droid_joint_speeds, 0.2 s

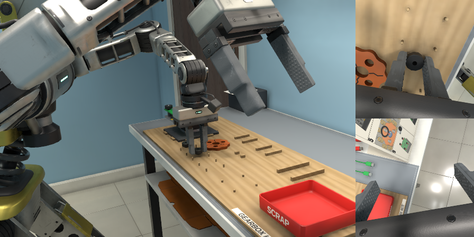R joints 126 70 -96 88 -110 102 -123, 470 -513 289, 37 -41 -83, -74 -67 0, 110. L joints 105 13 -112 92 105 -72 0, 433 14 32, 0 0 -100, -96 -28 0, 25. Torso joints 303. Base. Camera 328 -906 378, 6 96 -27, 99 -9 -8

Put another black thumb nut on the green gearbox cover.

[0.00, 0.00, 0.00, 0.00, 0.00, 0.00, 0.00, 0.00, 0.19, 0.06, 0.19, 0.00, 0.17, -0.26, -0.05, 0.87, -0.001, 0.000, 0.000, 0.00]
